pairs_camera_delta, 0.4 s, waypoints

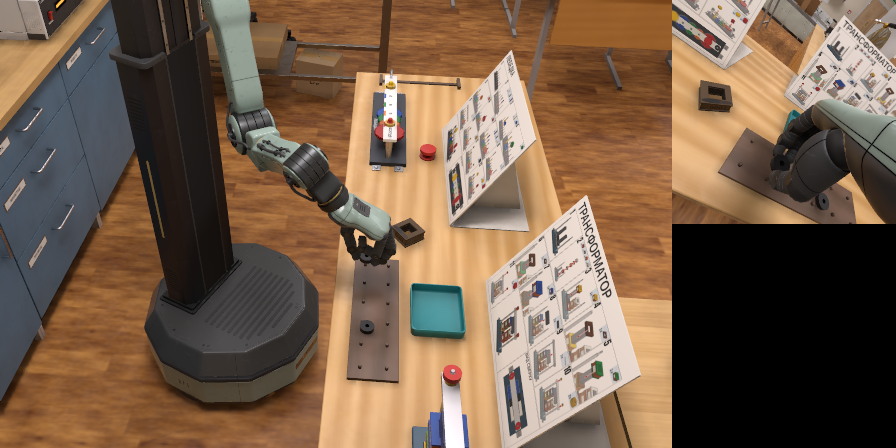R 65 64 1389, -1 76 66, 99 10 -10, 20, tips 19 36 148, 31 75 150, 8 76 150, -13 49 71. Base. Camera 1053, 2 -75 -66

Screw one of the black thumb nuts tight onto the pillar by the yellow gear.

position x=+6 y=-78 z=+64 rotation rx=+0.6 ry=-11.9 rz=-10.4 grip=-15 thumb thumb_x=+1 thumb_y=+16 thumb_z=-5 index index_x=-2 index_y=-8 index_z=-3 middle middle_x=-1 middle_y=-8 middle_z=-3 ring ring_x=+0 ring_y=+1 ring_z=-4 | base forward=+0 left=+0 turn_left=+0.0
